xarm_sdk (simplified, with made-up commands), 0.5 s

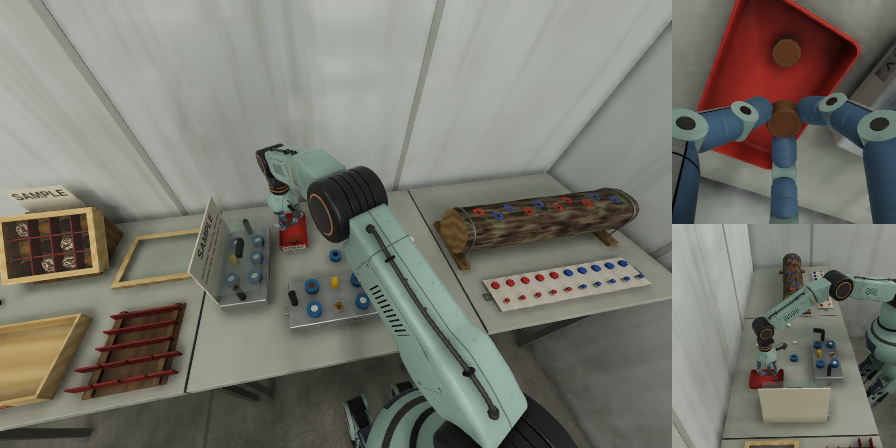R 618 215 900, -1 0 -100, 13 99 0, 19, tips 0 -17 146, 15 9 146, -15 9 146. Base. Camera 48 190 1519, 63 -17 -75, -25 -97 0
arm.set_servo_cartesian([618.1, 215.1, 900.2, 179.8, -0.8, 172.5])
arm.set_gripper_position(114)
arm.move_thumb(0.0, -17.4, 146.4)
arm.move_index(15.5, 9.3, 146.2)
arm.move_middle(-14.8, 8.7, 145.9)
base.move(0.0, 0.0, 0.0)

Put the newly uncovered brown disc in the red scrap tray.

arm.set_servo_cartesian([618.7, 214.3, 862.3, 179.7, -0.6, 172.5])
arm.set_gripper_position(27)
arm.move_thumb(0.0, -9.9, 143.3)
arm.move_index(6.7, 4.3, 142.0)
arm.move_middle(-7.1, 3.8, 142.6)
base.move(0.3, 0.0, 0.0)
